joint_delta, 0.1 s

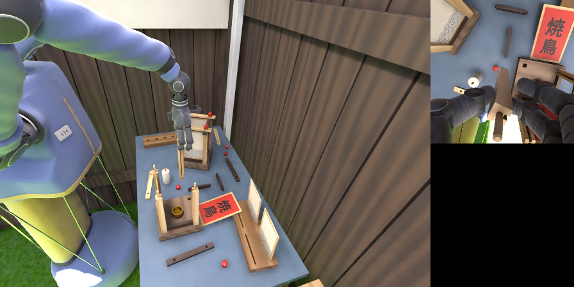R joints 142 21 -126 119 -55 35 -110, 628 -51 1082, -1 1 -100, 40 -92 -1, 20, tips 0 -20 177, 15 29 178, -15 16 178. Torso joints 591. Base. Camera 735 -776 1626, 4 80 -60, 100 -1 5

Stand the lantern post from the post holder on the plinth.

R482536487488466481356485t500508498i500500500m500488495 B500500500
